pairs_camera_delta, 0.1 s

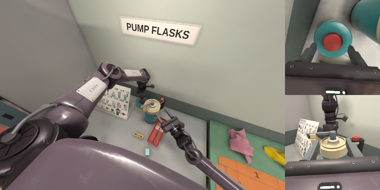R 128 119 642, -49 -67 56, 87 -38 30, 66. L -3 27 872, 1 63 77, -1 77 -63, 80. Camera 844, 0 -63 -77

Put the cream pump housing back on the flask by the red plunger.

R: position x=+0 y=+0 z=+0 | L: position x=-1 y=+14 z=+16 rotation rx=-0.1 ry=-0.6 rz=-0.7
